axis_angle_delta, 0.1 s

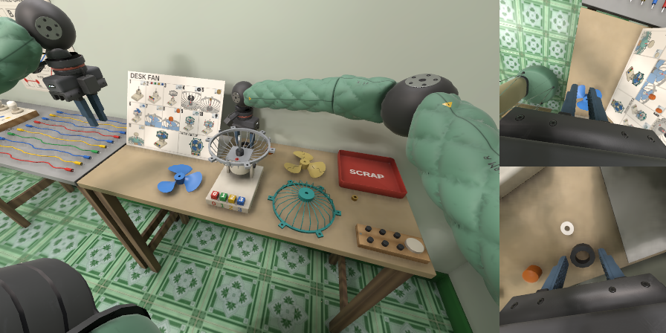R 806 315 22, 0 0 -100, 13 99 0, 57. L 460 603 246, 0 0 -100, 100 9 0, 20. Camera 139 39 510, 71 27 -65, 36 -93 0

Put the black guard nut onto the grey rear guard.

right position: 0.0 0.0 -0.3
left position: 0.0 0.0 0.0
